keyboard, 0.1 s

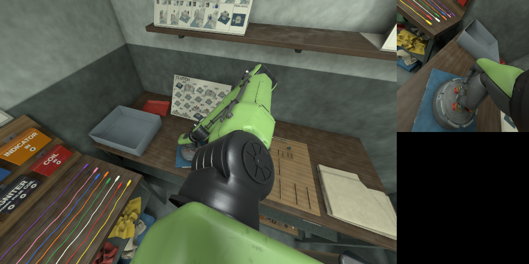R -65 670 399, 11 99 5, -94 8 34, 5, tips 18 32 106, 18 62 108, 6 43 74, -10 40 66. Base. Head -66 52. Camera 767, 0 79 61, 100 0 0

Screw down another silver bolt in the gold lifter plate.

-
